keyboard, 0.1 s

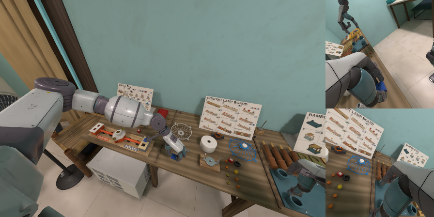R 551 527 186, 1 100 0, 64 -1 77, 50, tips 22 10 153, 22 106 154, 9 54 93. L 69 625 359, 1 100 1, -90 1 44, 27, tips 23 -35 153, 33 -83 154, 9 -83 154. Base. Camera 1551, 0 60 80, 100 0 0

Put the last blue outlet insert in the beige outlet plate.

R> x1 L> a11 w6 x15
